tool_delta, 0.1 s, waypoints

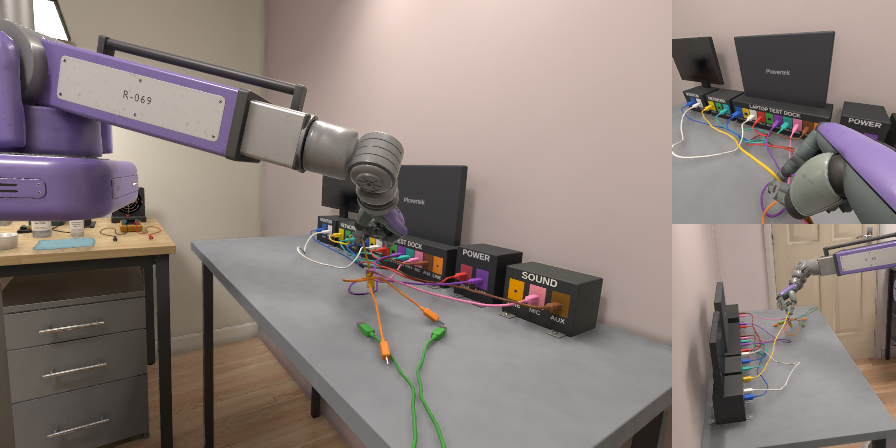R 57 128 684, -39 77 50, 78 -1 62, 0, tips 18 42 122, 17 53 120, 7 33 71, -8 29 64, -17 31 56. Base. Camera 248, 1 14 99, 100 -5 0

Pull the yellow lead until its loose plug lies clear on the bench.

R502500500500505500500t499514494i503485494m500500499r500500499l501500502 B500500500
